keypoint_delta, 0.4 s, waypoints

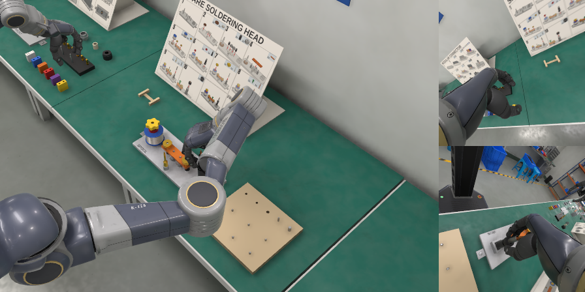R -52 999 841, 0 100 0, -99 0 15, 19, tips 15 28 125, 24 63 126, 6 62 125, -10 40 65, -21 39 59. L -443 904 1166, 0 100 -1, -53 -1 -85, 48, tips 15 -15 124, 24 -78 125, 6 -78 125, -10 -40 66, -21 -39 60. Base. Camera 1097, 0 74 67, 100 0 0

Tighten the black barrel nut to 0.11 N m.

R500500500477499486525500511t501514497i498492498m500494498r500500496l501501496 L500499499498501497503501505t500500500i500500500m499500500r500500500l500500500 B500500500
